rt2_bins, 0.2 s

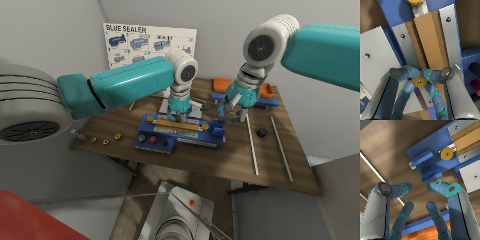R 431 -51 144, 1 -2 -100, 90 43 0, 34, tips 0 -24 123, 24 0 123, 0 23 123, -23 0 123. L 407 122 71, -1 1 -100, -81 -59 1, 16, tips 0 10 121, 11 0 122, 0 -19 122, -18 0 123. Base. Head 20 55. Camera 143 24 456, 54 20 -82, 34 -94 0

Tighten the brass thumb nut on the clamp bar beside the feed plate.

0 128 128 128 128 128 128 187 128 128 128 128 128 128 128 128 128 128 128 128 127 126 129 128 128 128 252 128 140 138 146 129 146 128 108 146 108 129 148 128 128 128 128 128
